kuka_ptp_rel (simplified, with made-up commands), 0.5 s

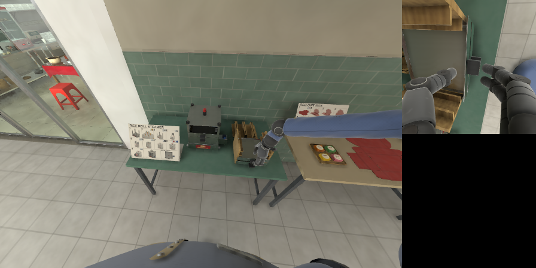R joints 90 49 -125 104 -48 -18 -39, 739 -343 146, 21 1 -98, -98 0 -21, 54, tips 0 -39 177, 15 38 178, -15 38 178. Torso joints 896. Base. Camera 138 0 973, 70 7 -71, 10 -100 -1

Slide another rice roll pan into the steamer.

PTP_REL {A1 -5.15, A2 -0.35, A3 2.86, A4 -3.10, A5 1.19, A6 -1.11, A7 -3.45}
SET_torso({t1 1.2})
